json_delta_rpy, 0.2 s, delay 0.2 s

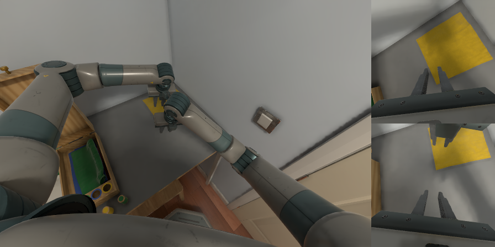R 507 182 109, 22 32 -92, 44 -88 -19, 34. L 676 267 110, 23 31 -92, 45 -88 -19, 31. Base. Head 10 52. Camera 130 15 675, 60 11 -79, 17 -98 0

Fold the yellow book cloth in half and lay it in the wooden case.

{"right": {"position": {"x": 21.2, "y": 0.0, "z": -3.6}, "rotation": {"roll": -0.4, "pitch": -1.2, "yaw": 2.2}, "grip": 0.32}, "left": {"position": {"x": 18.9, "y": 5.2, "z": -2.5}, "rotation": {"roll": -1.0, "pitch": -0.8, "yaw": 1.6}, "grip": 0.32}}
